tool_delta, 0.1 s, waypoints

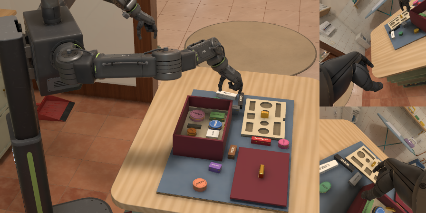R 252 1053 1734, -7 100 6, 98 8 -16, 41, tips 13 2 105, 12 76 105, 5 36 62, -8 34 56, -18 33 49. L -67 969 2040, 0 100 0, -99 0 -12, 32, tips 13 -8 104, 12 -70 106, 5 -37 62, -9 -34 55, -18 -33 50. Base. Camera 1180, -1 54 84, 100 2 0

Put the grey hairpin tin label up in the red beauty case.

R521520540499496512501t500500500i500500500m500500500l500500499 L500500500501499501499t500501500i500500500m500500500r500500499l500500500 B500501500
